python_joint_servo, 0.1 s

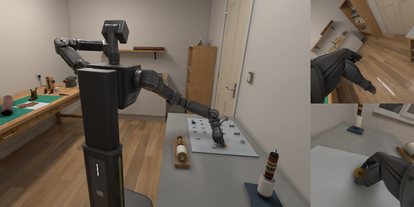R joints 58 9 103 67 -109 -60 125, 283 -644 22, 0 -44 -90, -100 -1 0, 17, tips 13 19 105, 13 59 105, 6 37 60, -8 34 53, -18 33 48. L joints -8 121 30 125 98 -63 52, 443 265 433, 0 0 -100, -100 0 0, 81, tips 13 10 103, 18 -89 104, 3 -89 105, -11 -90 102, -24 -88 86. Torso joints 780. Base. Camera -818 -607 626, 88 35 -31, 38 -93 2
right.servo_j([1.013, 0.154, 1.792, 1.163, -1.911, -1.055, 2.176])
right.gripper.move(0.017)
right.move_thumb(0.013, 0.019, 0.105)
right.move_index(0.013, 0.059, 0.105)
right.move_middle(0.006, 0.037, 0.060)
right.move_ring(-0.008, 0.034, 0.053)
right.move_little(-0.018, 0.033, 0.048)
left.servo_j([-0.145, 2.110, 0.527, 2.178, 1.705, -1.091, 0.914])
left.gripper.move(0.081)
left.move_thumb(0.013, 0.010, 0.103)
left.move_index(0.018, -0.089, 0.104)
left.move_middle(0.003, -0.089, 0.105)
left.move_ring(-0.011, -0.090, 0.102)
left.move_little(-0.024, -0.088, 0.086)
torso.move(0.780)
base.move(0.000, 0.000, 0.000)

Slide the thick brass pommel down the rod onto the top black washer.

right.servo_j([1.041, 0.137, 1.783, 1.226, -1.907, -1.051, 2.124])
right.gripper.move(0.002)
right.move_thumb(0.013, 0.027, 0.103)
right.move_index(0.014, 0.052, 0.104)
right.move_middle(0.006, 0.037, 0.057)
right.move_ring(-0.008, 0.034, 0.051)
right.move_little(-0.017, 0.033, 0.047)
left.servo_j([-0.144, 2.109, 0.527, 2.178, 1.705, -1.092, 0.913])
